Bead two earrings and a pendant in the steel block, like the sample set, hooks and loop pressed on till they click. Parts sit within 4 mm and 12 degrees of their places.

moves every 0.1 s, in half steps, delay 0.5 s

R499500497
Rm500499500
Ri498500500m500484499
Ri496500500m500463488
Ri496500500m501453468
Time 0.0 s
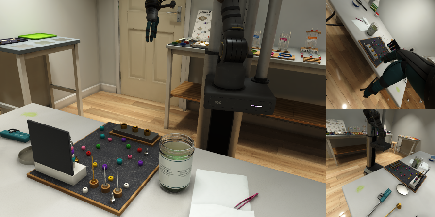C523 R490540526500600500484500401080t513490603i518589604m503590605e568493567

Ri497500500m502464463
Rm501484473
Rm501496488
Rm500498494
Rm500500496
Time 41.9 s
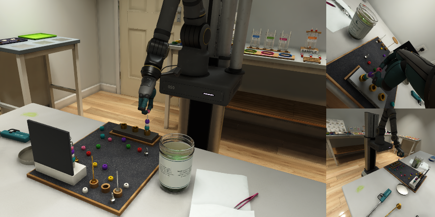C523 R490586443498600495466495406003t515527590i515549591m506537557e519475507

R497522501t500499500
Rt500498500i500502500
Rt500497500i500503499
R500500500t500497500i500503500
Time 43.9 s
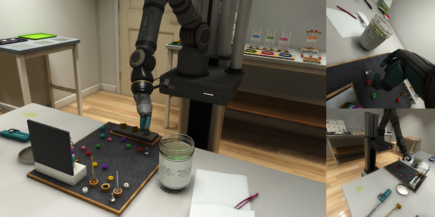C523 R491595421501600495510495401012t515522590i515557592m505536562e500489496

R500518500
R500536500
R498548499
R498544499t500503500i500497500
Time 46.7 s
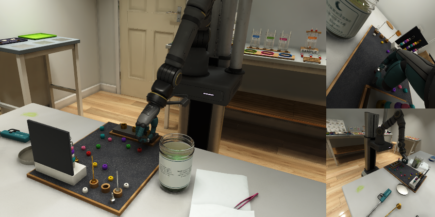C523 R491601428497600498426497433002t514527590i515547592m506537557e542492481

R499466530501592503500
R498468532502592501500
R498468533502590501500
R496470533502590501500
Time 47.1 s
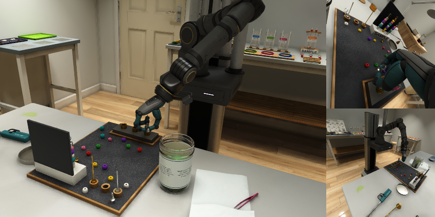C523 R491595432496600499402496482002t514527590i515547592m506537557e572511482

R497472531502588501500
R498478527503582499500e456518464
R498492523501562498500
R498506516501540498500
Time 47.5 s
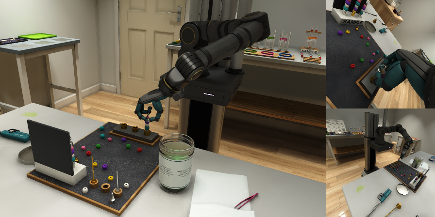C523 R491589438495600501407495537002t514527590i515547592m506537557e575523481

hold
hold
hold
R497500501500500500500
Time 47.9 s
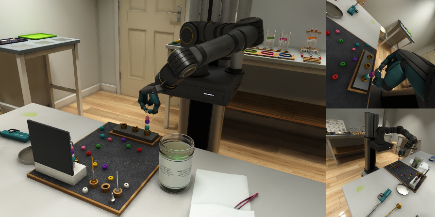C523 R491585443496600504436495576002t514527590i515547592m506537557e569526475

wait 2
R500504500
R500506500
R500510500
R500512500
R499512502
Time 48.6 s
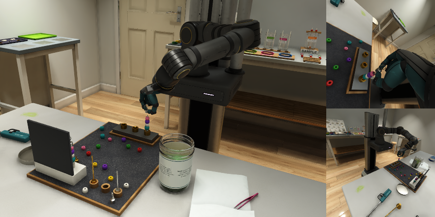C523 R491586444497600504442495582002t514527590i515547592m506537557e567527474

R499512502
hold
hold
hold
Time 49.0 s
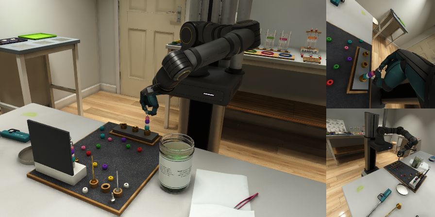C523 R491587444497600504442495581002t514527590i515547592m506537557e567527474

R498500499
hold
hold
Rt500501500i500499500
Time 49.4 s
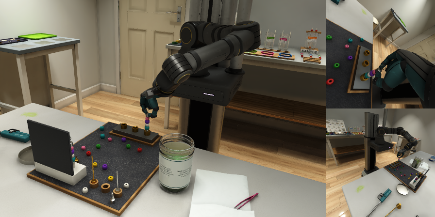C523 R491589444497600504442495581002t514527590i515547592m506537557e567528474

Rt500499500i500501500
Rt500498500
Rt500498500i500502500
Rt500497500i500503500
Rt500495500i499507500m500500501
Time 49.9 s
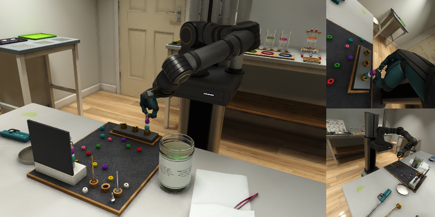C523 R491589444497600504442495581002t514527590i515547592m506537557e567528473

Rt500496500i499507499m500500503
Rt500499500m500500504
hold
Ri500501500m500500502
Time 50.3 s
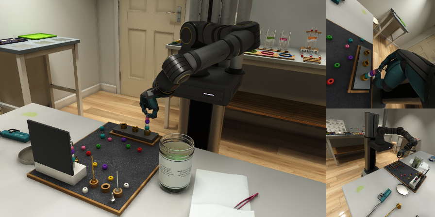C523 R491589444497600504442495581005t514525590i515549592m506537557e567528474

hold
R497498501500498500500m500500501
R497490501500486500500
R499482502500470500500
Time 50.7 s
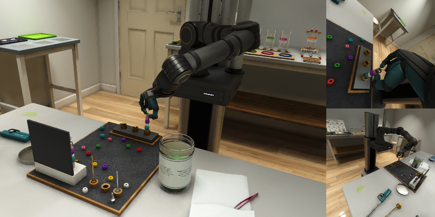C523 R491589444497600504442495581012t514522590i514556591m506537560e567528474

R500480500500448500500
R498482499500430500500
R496488499502418501500e551470550
R496492499501412503500
R496496499501410503500
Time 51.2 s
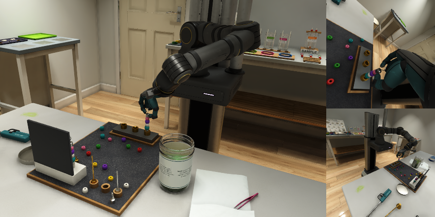C523 R491588444497600504439495579012t514522590i514557591m506537562e569527475

R496498499499410502500
R496500499499410502500
R496500499499410502500
R496500500499410502500
